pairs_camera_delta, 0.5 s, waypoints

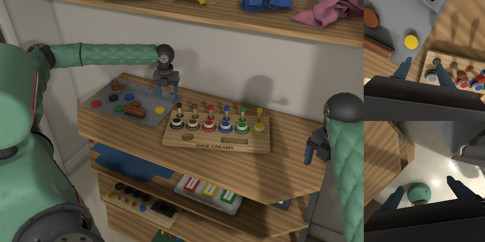R 390 142 923, 5 79 61, 54 49 -68, 110. L -64 -115 1562, 5 79 61, 98 7 -17, 63. Camera 1773, -5 -79 -61

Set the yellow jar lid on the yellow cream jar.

R: position x=+1 y=+0 z=+0 | L: position x=-44 y=+40 z=+73
